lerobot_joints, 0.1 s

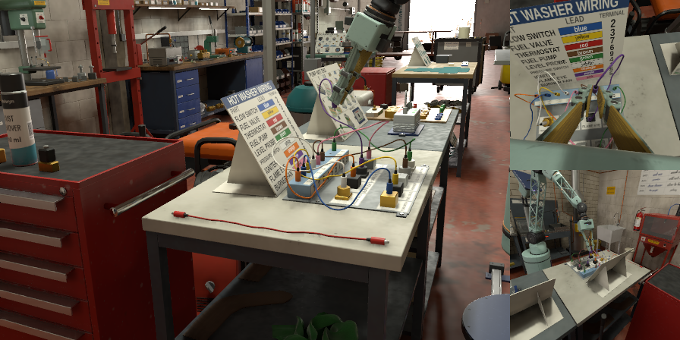R joints 45 13 122 -35 27 75, 450 -541 1097, 8 -45 -89, -100 -1 -8, 14. Torso joints 46. Base. Camera 1791 189 1315, -75 -59 -28, -61 79 -3
{"j1.pos": 44.8, "j2.pos": 12.8, "j3.pos": 121.8, "j4.pos": -34.9, "j5.pos": 27.2, "j6.pos": 74.6, "grip.pos": 8, "t1.pos": 45.5, "forward.pos": 0.0, "left.pos": 0.0, "turn_left.pos": 0.0}

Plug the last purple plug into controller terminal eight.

{"j1.pos": 44.7, "j2.pos": 13.7, "j3.pos": 125.9, "j4.pos": -54.2, "j5.pos": 23.9, "j6.pos": 91.0, "grip.pos": 0, "t1.pos": 45.5, "forward.pos": -0.1, "left.pos": 0.0, "turn_left.pos": 0.0}
